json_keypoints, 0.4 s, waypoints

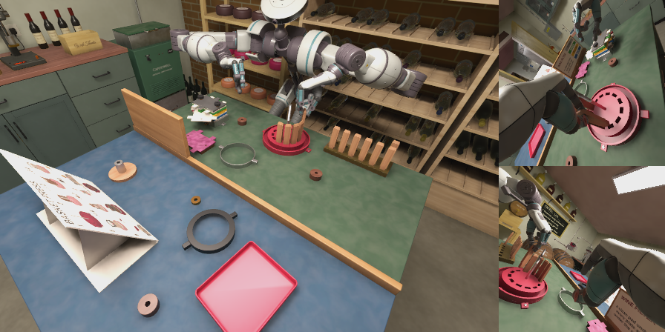R 654 107 194, 38 60 -71, 39 59 71, 24, tips 21 27 153, 22 89 154, 8 54 93. L 606 414 158, 29 8 -95, -62 77 -12, 0, tips 22 -46 152, 25 -71 154, 9 -55 79. Base. Camera 1450 779 660, -58 -45 -67, -62 79 1
{"right": {"points": [608.1, 36.0, 278.8, 645.7, 94.6, 178.6, 662.8, 120.4, 209.7], "thumb": [21.2, 27.1, 153.5], "index": [22.1, 88.5, 154.3], "middle": [8.4, 54.3, 93.0]}, "left": {"points": [571.3, 404.3, 272.9, 599.6, 422.0, 157.2, 612.1, 406.6, 159.7], "thumb": [21.7, -45.7, 152.5], "index": [24.9, -71.3, 154.3], "middle": [8.9, -54.8, 79.3]}, "base": [0.0, 0.0, 0.000]}

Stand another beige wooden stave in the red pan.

{"right": {"points": [608.4, 36.4, 279.1, 646.1, 95.1, 179.1, 663.0, 120.7, 209.9], "thumb": [21.5, 26.9, 153.2], "index": [22.1, 88.8, 154.5], "middle": [8.4, 54.3, 93.3]}, "left": {"points": [571.2, 404.2, 250.9, 599.6, 422.0, 135.3, 612.1, 406.6, 137.7], "thumb": [23.7, -61.5, 147.0], "index": [27.3, -55.3, 148.5], "middle": [8.9, -54.9, 79.2]}, "base": [-0.1, -0.3, 0.000]}
